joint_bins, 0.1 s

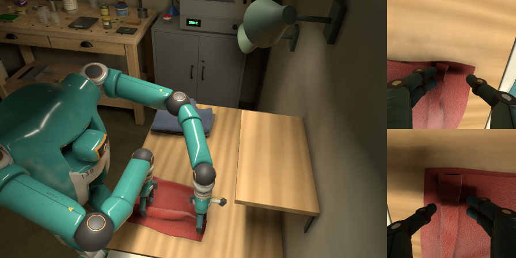R joints 80 21 -81 105 72 -92 -6, 317 18 835, 3 -14 -99, -29 95 -14, 50, tips 0 -34 146, 12 33 147, -12 33 147. L joints 84 30 -82 69 -91 69 -22, 532 29 838, 3 -14 -99, 23 -96 14, 49, tips 0 34 146, 12 -33 147, -12 -33 147. Torso joints 486. Base. Camera 682 -506 1783, -25 71 -66, 93 35 3

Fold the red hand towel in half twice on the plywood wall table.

128 128 128 128 128 128 128 102 128 128 128 128 128 128 128 128 128 128 128 128 128 128 128 128 99 128 128 128 128 128 128 128 128 128 128 128 128 128
